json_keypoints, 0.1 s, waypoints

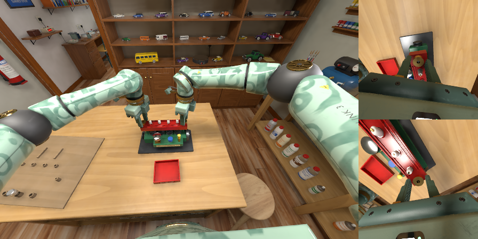R 530 -56 173, 0 0 -100, 91 -41 0, 36. L 533 143 171, 0 0 -100, 92 -39 0, 36. Base. Camera 128 -5 592, 69 -5 -72, -7 -100 0
{"right": {"points": [530.5, -55.6, 293.1, 504.3, -44.4, 173.2, 555.6, -67.3, 173.0]}, "left": {"points": [533.6, 142.9, 290.8, 559.3, 131.7, 170.8, 507.5, 154.0, 170.9]}, "base": [0.0, 0.0, 0.000]}

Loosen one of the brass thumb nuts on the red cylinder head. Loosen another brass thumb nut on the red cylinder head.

{"right": {"points": [530.5, -56.4, 293.4, 504.9, -45.1, 173.6, 554.6, -67.0, 173.2]}, "left": {"points": [533.8, 143.4, 291.2, 558.3, 133.0, 171.2, 509.2, 153.8, 171.2]}, "base": [0.1, 0.1, 0.000]}
